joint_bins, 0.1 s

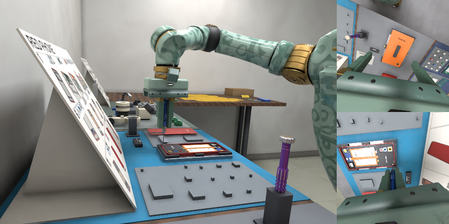R joints 137 53 -122 101 -104 93 -76, 559 -306 77, 0 0 -100, 100 0 0, 13. L joints 138 44 -95 97 159 -129 101, 534 225 234, 0 0 -100, 0 100 0, 110. Torso joints 144. Base. Camera 807 268 221, -40 -90 -18, -91 40 5

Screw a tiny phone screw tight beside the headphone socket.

126 129 131 128 125 131 171 1 128 128 128 128 128 128 128 255 128 128 128 128
